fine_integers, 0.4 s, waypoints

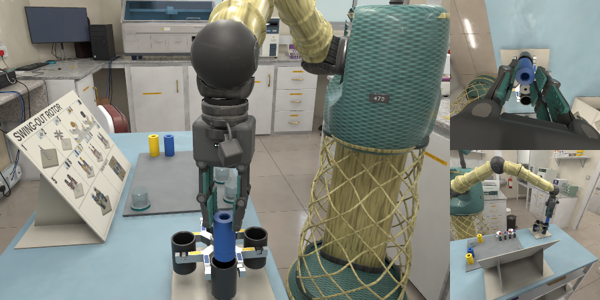R 986 -184 199, 0 0 -100, 24 -97 0, 31. Camera 1387 5 475, -84 -40 -37, -43 90 1
98576,-18388,19894,-31182,-3813,36,3147

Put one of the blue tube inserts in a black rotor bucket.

98680,-18446,18054,-31188,-3808,43,0
